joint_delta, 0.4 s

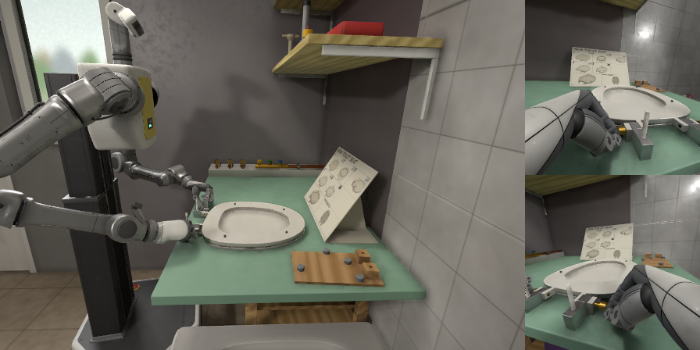R joints -49 38 -20 124 -4 1 63, 263 -268 804, 32 61 -72, 95 -20 25, 0, tips 17 42 134, 18 55 135, 7 47 72, -11 45 63. L joints -26 18 -51 122 -13 -26 52, 316 -28 803, 13 -69 -71, -96 10 -27, 0, tips 17 -41 134, 18 -54 135, 7 -47 74, -11 -44 65. Torso joints 780. Base. Camera 329 -1107 1281, 20 93 -30, 98 -21 2

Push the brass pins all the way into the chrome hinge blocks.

R513488480502493491495500t501503499i501497499m500500501r500500501 L503486488488499504497500t501497499i501500500m500500501r500500500 B500500500
